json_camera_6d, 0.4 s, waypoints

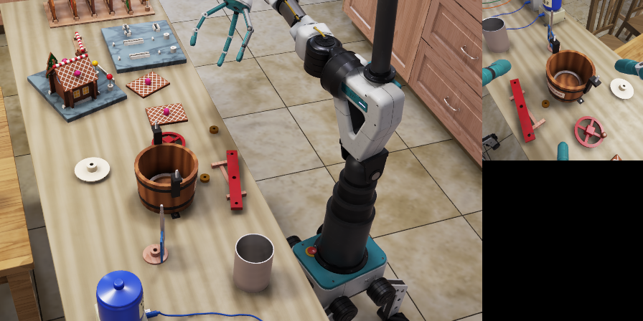R -65 -298 1912, -35 93 -12, -78 -22 59, 141, tips 0 -76 200, 67 39 200, -66 39 200. Base. Camera 1435, 6 -73 -68
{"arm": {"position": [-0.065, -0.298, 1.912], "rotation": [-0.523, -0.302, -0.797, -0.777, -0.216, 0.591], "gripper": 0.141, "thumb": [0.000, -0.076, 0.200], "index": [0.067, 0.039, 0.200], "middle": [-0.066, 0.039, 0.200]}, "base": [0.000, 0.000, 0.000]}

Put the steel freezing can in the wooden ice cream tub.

{"arm": {"position": [-0.044, -0.212, 1.856], "rotation": [-0.526, -0.208, -0.825, -0.768, -0.300, 0.565], "gripper": 0.119, "thumb": [0.000, -0.068, 0.200], "index": [0.059, 0.034, 0.200], "middle": [-0.059, 0.034, 0.200]}, "base": [0.000, 0.000, 0.000]}
